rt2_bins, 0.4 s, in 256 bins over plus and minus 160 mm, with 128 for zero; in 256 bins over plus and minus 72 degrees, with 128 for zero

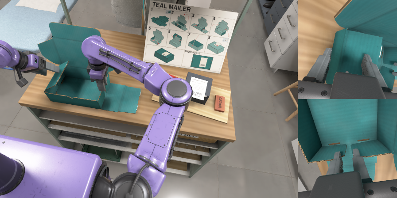R 491 -13 80, -3 0 -100, 100 7 -3, 24. L 495 221 112, 48 -32 -82, 7 -91 40, 63. Camera 13 -270 749, 56 6 -83, 18 -98 6

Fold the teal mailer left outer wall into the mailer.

0 128 129 126 128 129 128 205 127 130 88 160 132 129 87
